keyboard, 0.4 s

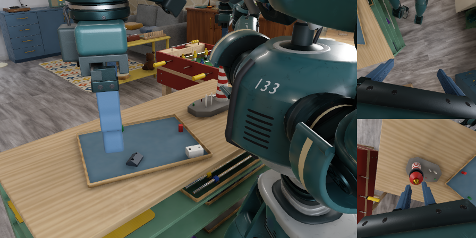R 204 307 1379, 1 100 -1, -27 -1 -96, 27. L -84 170 343, 0 100 0, 20 0 -98, 110. Base. Camera 622, 0 45 89, 100 1 0

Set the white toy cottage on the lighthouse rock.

B -24 -17 -3.7
